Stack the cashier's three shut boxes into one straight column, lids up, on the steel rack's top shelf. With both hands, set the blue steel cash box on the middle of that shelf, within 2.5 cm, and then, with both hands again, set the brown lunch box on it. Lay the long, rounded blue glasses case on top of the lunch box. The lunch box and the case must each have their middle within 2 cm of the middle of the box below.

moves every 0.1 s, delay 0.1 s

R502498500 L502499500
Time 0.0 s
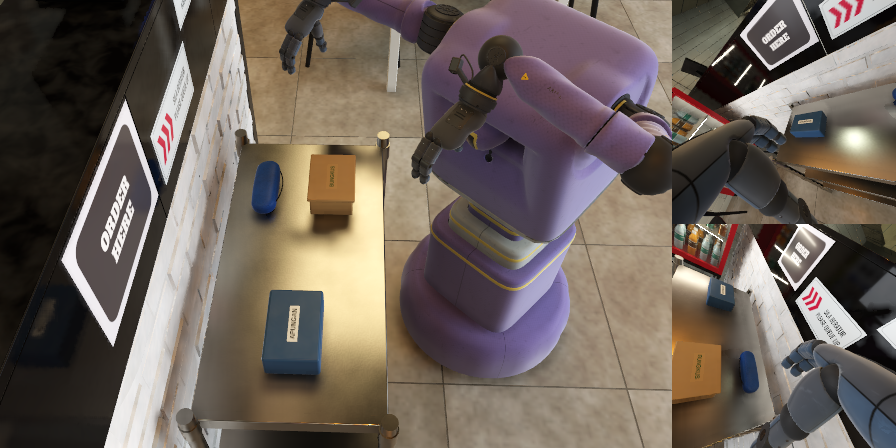C551 R479704539499600500427499432083t517489604i526592607m507592607e495703618 L542695448500600499573500568083t517511604i526408607m507408607e619671420

R501501500 L501501500e497506498
R500506499e496510495 L501506499e492516495
R500512499e494518493 L500513499e488527492
R500518499e492524492 L500519499e486533491
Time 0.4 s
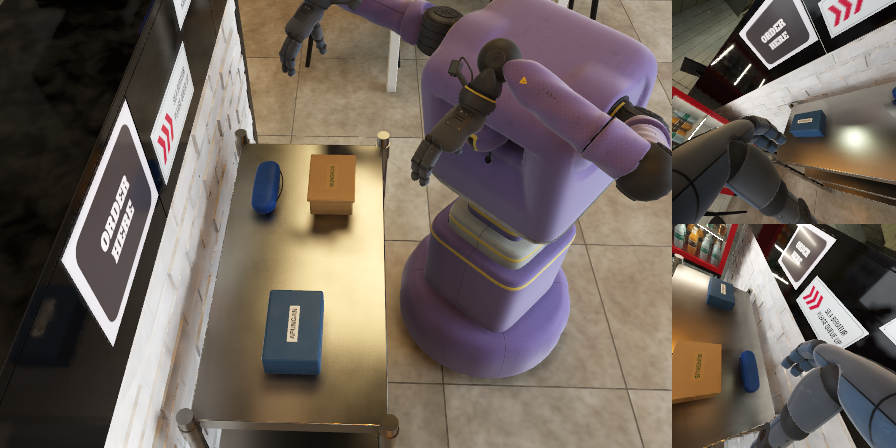C551 R479707539500600500427500432083t517489604i526592607m507592607e493707617 L542698448500600499573500568083t517511604i526408607m507408607e616677418

R501522499501500500500e492529493 L500524499501500499500e484537490
R501526500e493530494 L501526499e484539489
R501528500e495530497 L501528500e485539489
R502526500e496528498 L501527501e486536490
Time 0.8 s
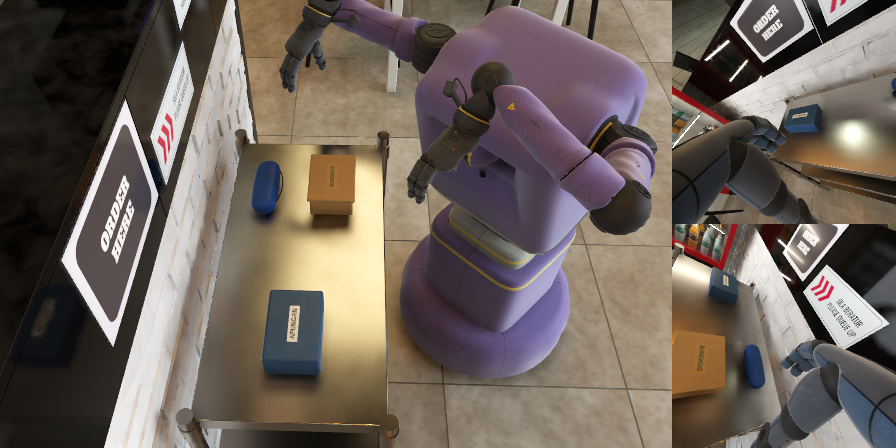C551 R478717539500600501427500432083t517489604i526592607m507592607e491716616 L541709448501600500573499568083t517511604i526408607m507408607e612689415

R502521500e495526496 L502523500e487531492
R502519500e494524495 L502520500e488529493
R501520500e494524496 L501519500e488528493
R501521500e495524497 L501521501e488528493
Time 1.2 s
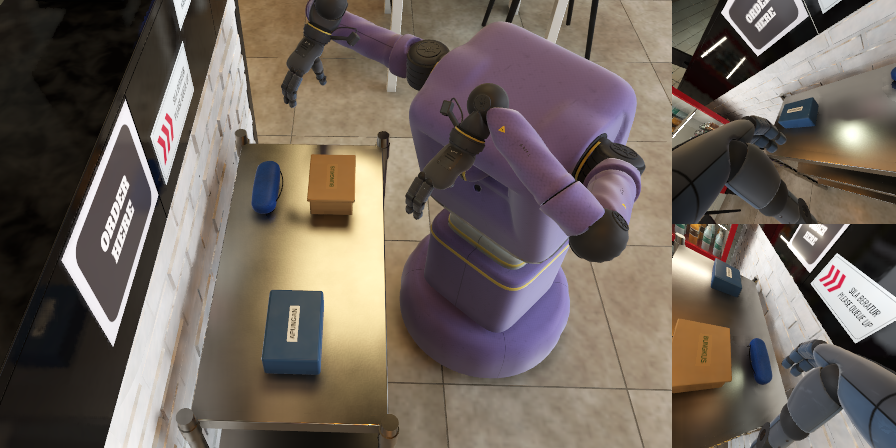C551 R478728539500600501427500432083t517489604i526592607m507592607e490727615 L541719448501600500573499568083t517511604i526408607m507408607e606703411

R502521500e495524497 L502522501e489526493
R502520501e495524497 L502521501e492523493
R502520501e496524497 L502520501e494520493
R502520501e496523497 L502520501e495518493
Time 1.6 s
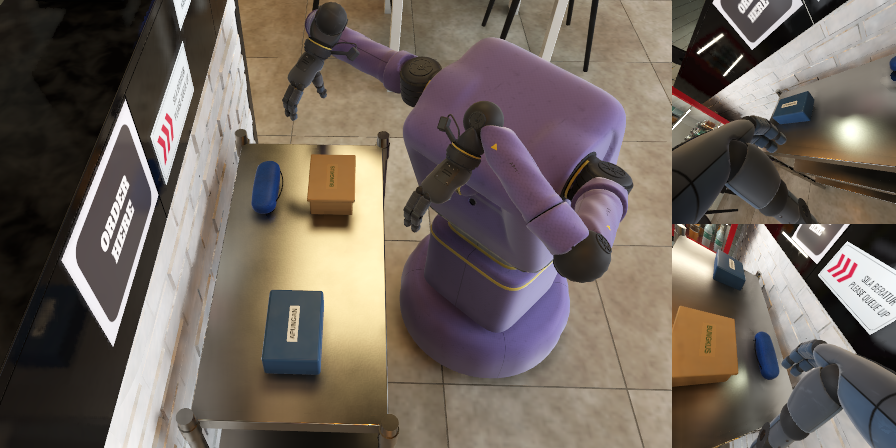C551 R478737539500600501427500432083t517489604i526592607m507592607e489737615 L541729448501600500573499568083t517511604i526408607m507408607e602714408

R502519501e496523497 L503519501e495517493
R503516501e494523494 L503516501e494516494
R503511501e492521492 L503510501e495513496
R503504501499500501500e494512495 L503504502499500501500
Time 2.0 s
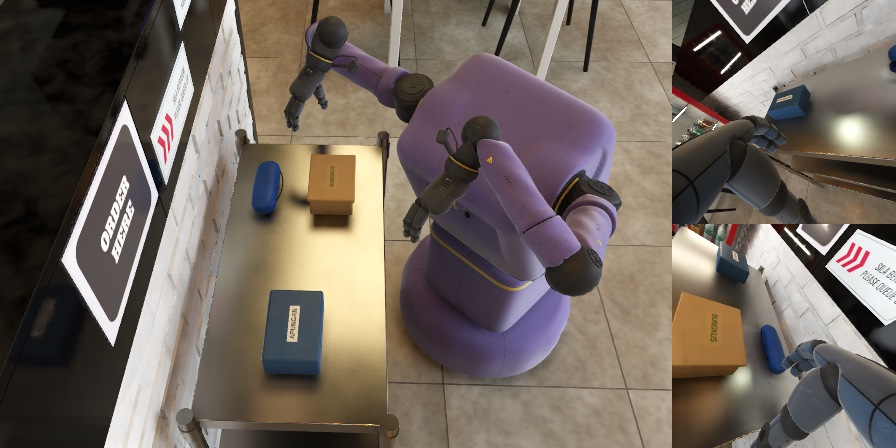C551 R479746539500600501427500432083t517489604i526592607m507592607e487747614 L542737448501600500573499568083t517511604i526408607m507408607e600720406

R503499501
hold
hold
hold
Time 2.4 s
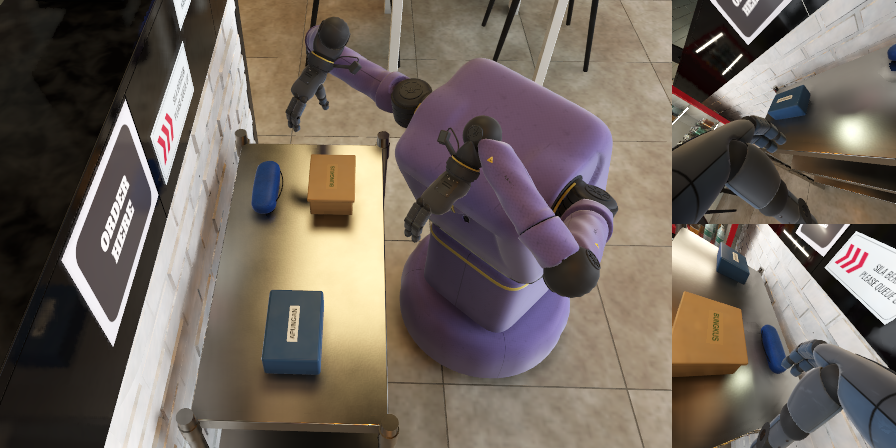C551 R479746539499600500427499432083t517489604i526592607m507592607e487750613 L542737449500600499573501568083t517511604i526408607m507408607e599721406

hold
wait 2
Re501498501
hold
hold
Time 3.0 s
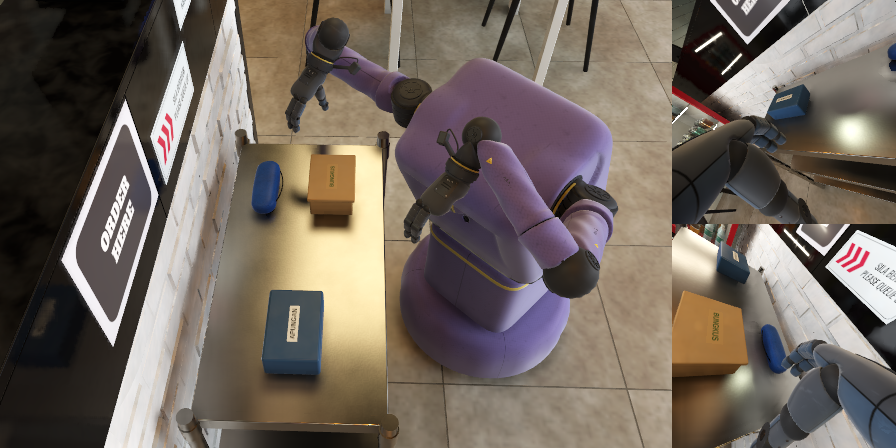C551 R479746539499600500427499432083t517489604i526592607m507592607e487749614 L542738448500600499573501568083t517511604i526408607m507408607e599721406

hold
hold
L502498500
hold
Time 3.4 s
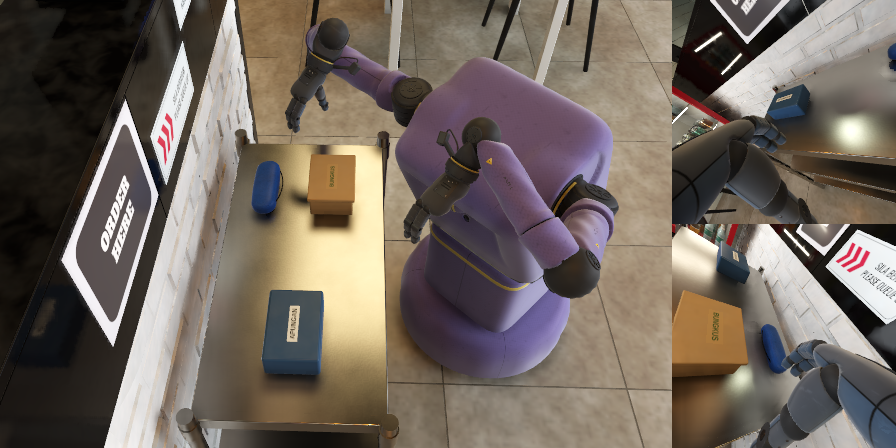C551 R479746539499600500427499432083t517489604i526592607m507592607e487749614 L542738448500600499573501568083t517511604i526408607m507408607e599721406

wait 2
Lt504498501i500499500m500499500
Lt529480502i500490497m500490497
Lt548454491i500479492m500479492
Lt544432474i500470484m500470484
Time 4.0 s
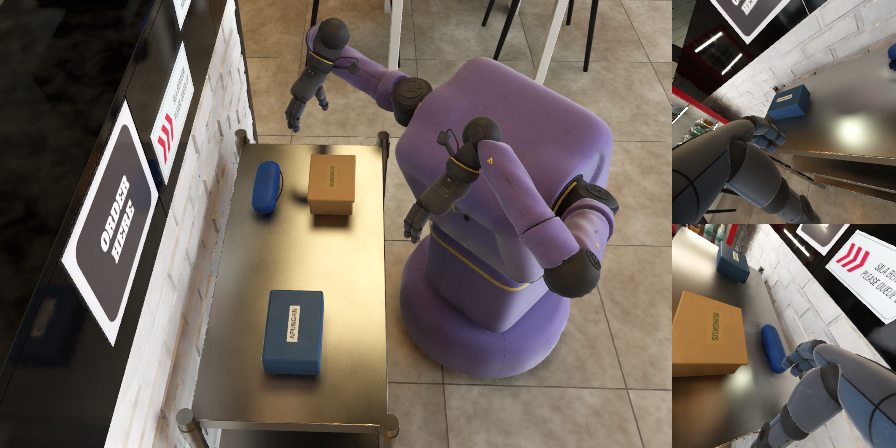C551 R479746539499600500427499432083t517489604i526592607m507592607e487749614 L542737448500600499573501568083t526506606i526405606m507405606e599721406

Lt513425461i500474483m500474483
Lt489443467i500485489m500485489
Li500492492m500492492
Lt490489493
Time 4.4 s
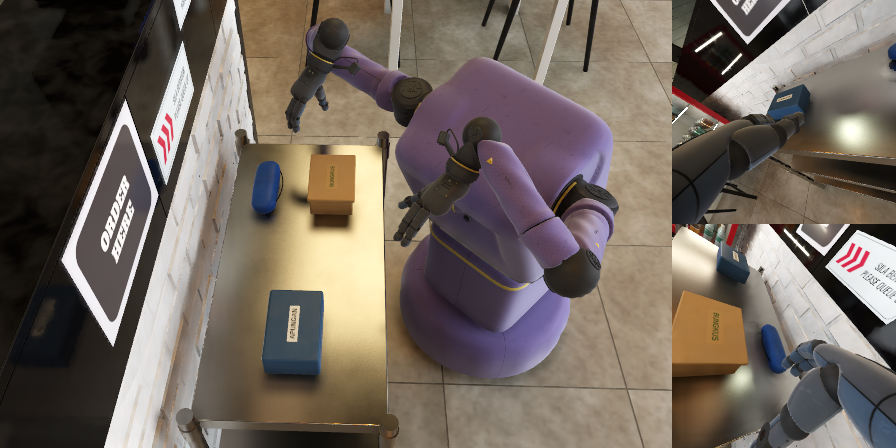C551 R479746539499600500427499432083t517489604i526592607m507592607e487749614 L542737448500600499573501568036t566425570i526374589m507374589e599721406

Lt492495499
Rt504502501i500501500m500501500 Li500499498m500499498
Rt529520502i500510497m500510497 Li500500499m500500499
Rt548546491i500521492m500521492 Lt500500499
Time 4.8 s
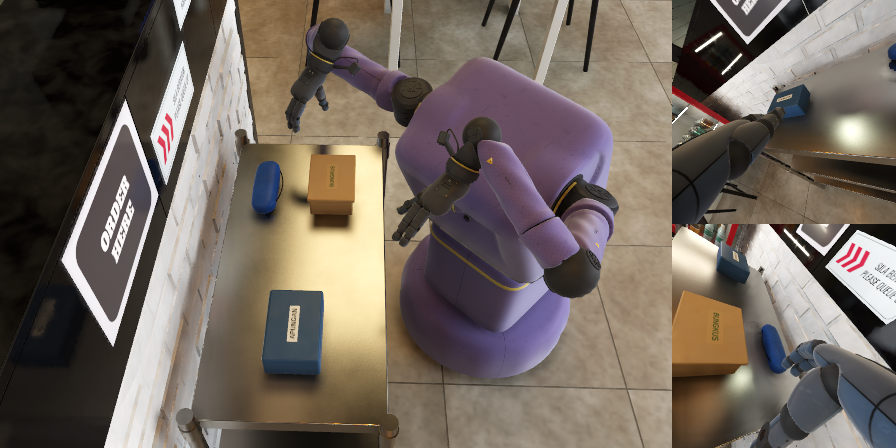C551 R479746539499600500427499432083t518489604i526592607m507592607e487749614 L542737448500600499573501568027t553413564i526370585m507370585e599721406

Rt544568474i500530484m500530484 Lt499499499
Rt513575461i500526483m500526483
Rt489557467i500515489m500515489
Ri500508492m500508492
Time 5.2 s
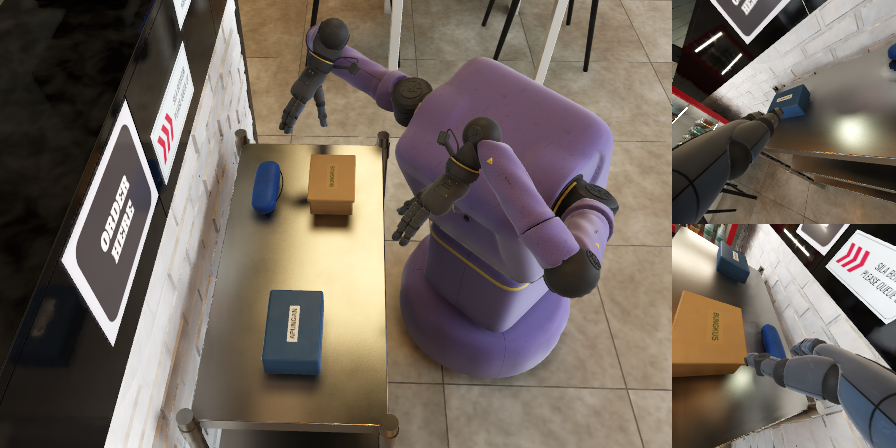C551 R479746539499600500427499432051t571555583i526622593m507622593e487749614 L542737448500600499573501568026t552412563i526370584m507370584e599721406

Rt488512493 Li500500501m500500501
Rt492505499
R501495500499500500500i500501498m500501498
R499488498497500501500t498501500i500500499m500500499 L501499500501500500500e502499498
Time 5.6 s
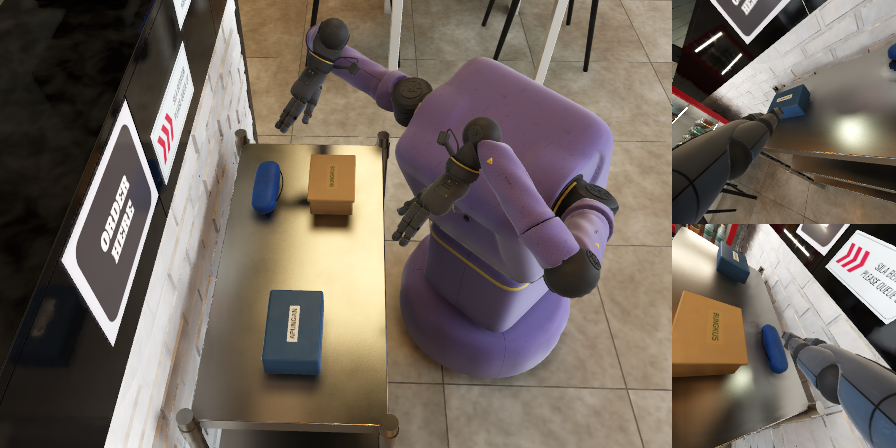C551 R479746539499600500427499432028t554587564i526630585m507630585e487749614 L542737448500600499573501568026t552412563i526370585m507370585e599721406

R495477493494499504500t498501500 L500499499i500500499m500500499
R491464487490499507500t500500499 L499498497502500501500i500499499m500499499
R487456482487498509500t499501499e477498468 L497499494503500502500i500500499m500500499e510499497
R484452479486498511500e485490475 L495498493504500502500e514497497
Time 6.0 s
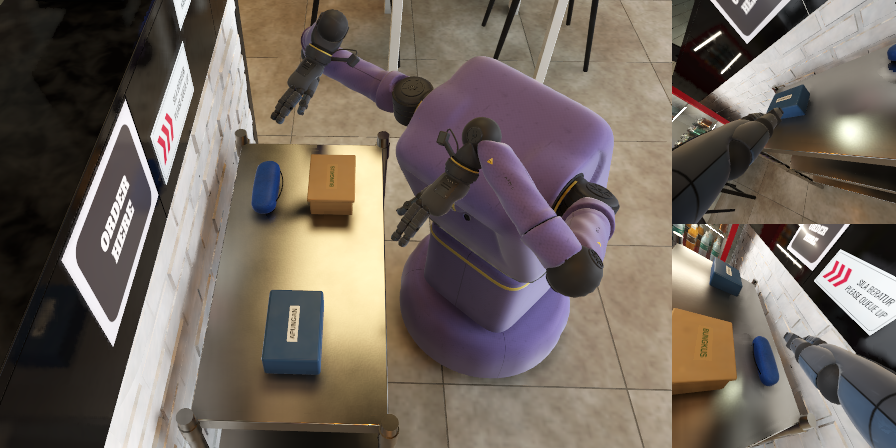C551 R476737536494599491428489431026t552588564i526630584m507630584e482749607 L541737448500600501573500568026t552412563i526370584m507370584e600721405

R484451480485498512500 L495497493505500503500e509501496
R483452480485499512500i500500501m500500501 L494498491506500503500
R482453480486499513500e489492476 L492500489507500503500i500500501m500500501
R483452480486498514500 L491498488507500504500
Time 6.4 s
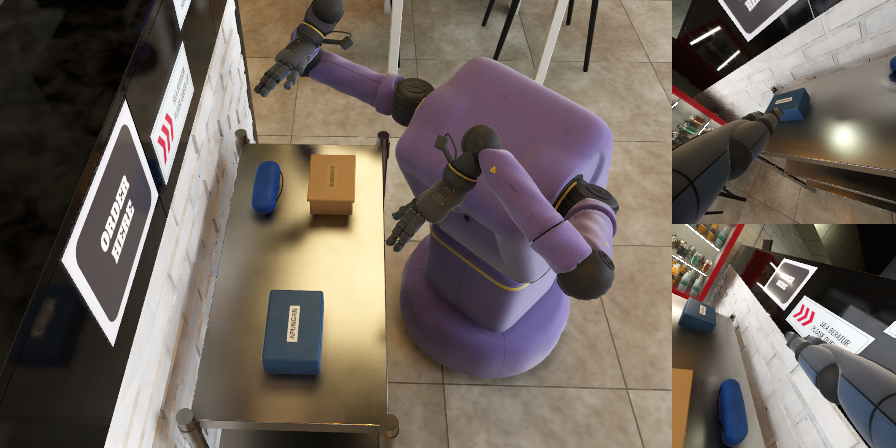C551 R467714526477592467435460435026t552588563i526630584m507630584e474744594 L538737444496599509573496568026t552412563i526370584m507370584e605722403

R484451482486499515500 L491497488508501504500
R484452482486499516500i500500499m500500499 L491498487508501504500
R485452482487499518500i500501499m500501499 L491498486508500504500i500500499m500500499
R486451483487499519500i500500499m500500499 L491498487508500504500
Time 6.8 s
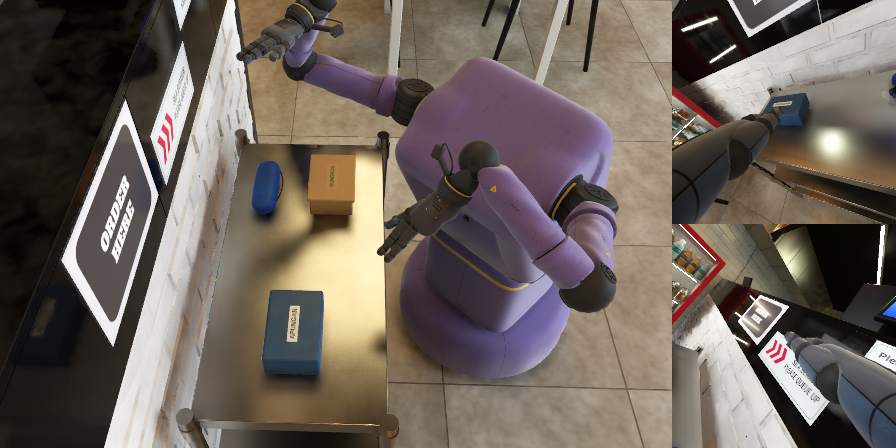C551 R460696518461579452446438443026t552588563i526630585m507630585e472741586 L534737440492598520574493567026t552412563i526370585m507370585e606726400

R487450483487499520500 L491499487508500504500
R489450482488499521500 L491499487508500504500
R491451482489499523500e498493482 L491499488508500503500
R494451481489500526500i500500501m500500501 L491499488508500504500i500500501m500500501
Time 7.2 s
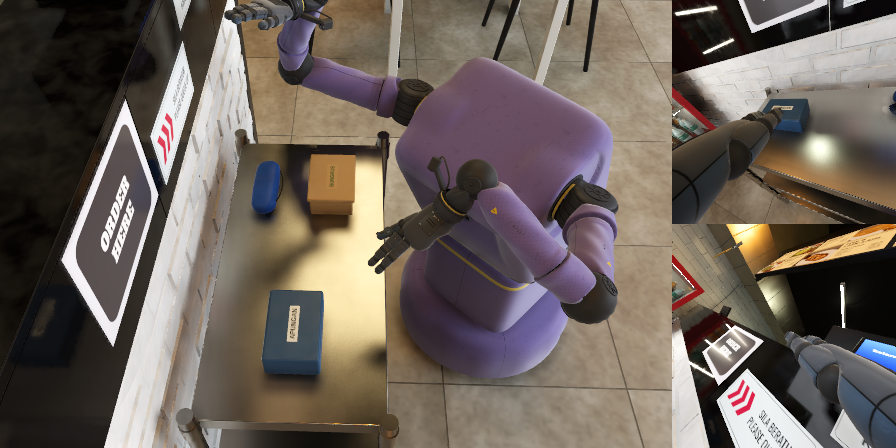C551 R453672509441551438471414457026t552588563i526630584m507630584e470735575 L528737434486593533575488565026t552412563i526370584m507370584e607732398

R497453481490500528500 L491499487508500504500
R502457479492500528500 L491500486508500504500
R506462478493500529500 L491500487508500504500
R510467478494500530500i500500499m500500499 L491500488507500504500i500500499m500500499
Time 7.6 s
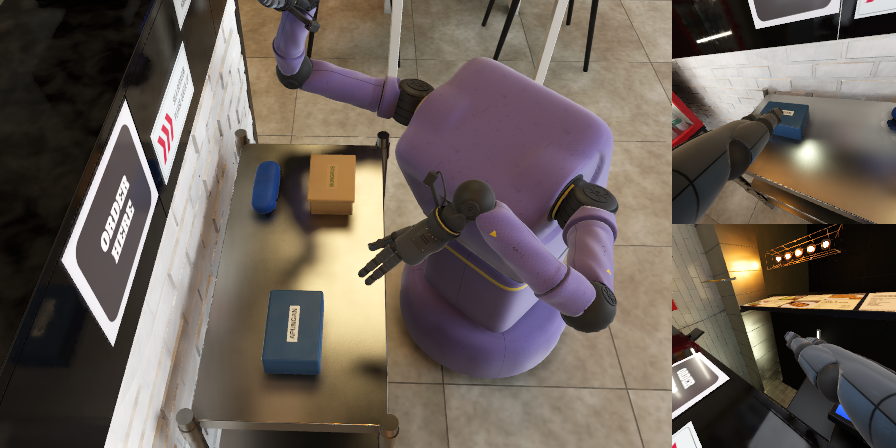C551 R452654502428521433503406467026t552588563i526630585m507630585e470733568 L524737429482589543576484564026t552412563i526370585m507370585e608736396

R513473476496500530500 L491501488508500504500i500499499m500499499
R517478475498500530500 L491501488508500504500i500500499m500500499
R521483473499500529500 L491501487508500503500
R523490472500501529500 L491501487508500504500i500501501m500501501
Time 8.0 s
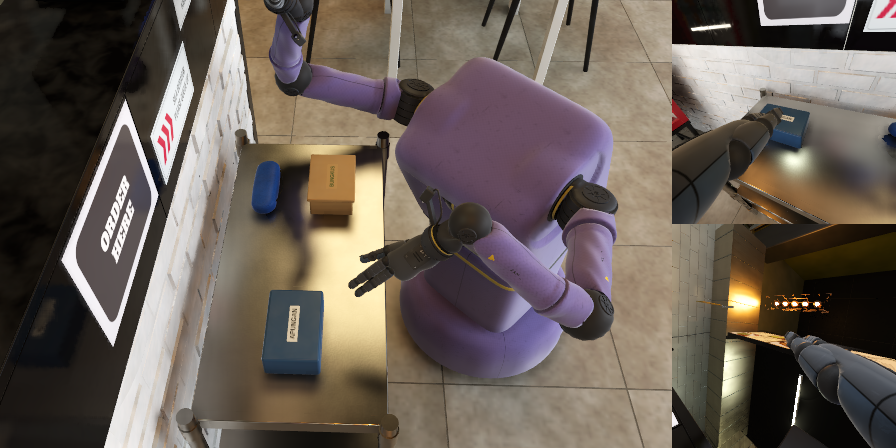C551 R457641491427485433543414472026t552588563i526630584m507630584e470732561 L520737424478582553577481561026t552412563i526370584m507370584e608740395

R524496471502501528500i500500501m500500501 L492502488507500504500
R523501473503500526500 L493501489507500503500
R522502476503500523500 L494500491506500503500e498506500
R520506478503500521500 L494501491505500503500e499506500
